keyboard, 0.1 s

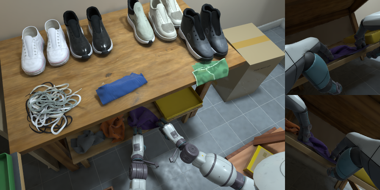R 129 1134 520, -38 70 61, -36 -72 60, 22, tips 21 39 153, 30 81 155, 6 82 155. L 5 1142 452, 9 79 60, 25 56 -79, 83, tips 21 -6 153, 30 -109 155, 6 -110 154. Base. Camera 1495, 1 83 56, 100 -1 0

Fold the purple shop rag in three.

R> a1 r1 x9 thumb 0 1 0 index 0 -1 0 L> x15
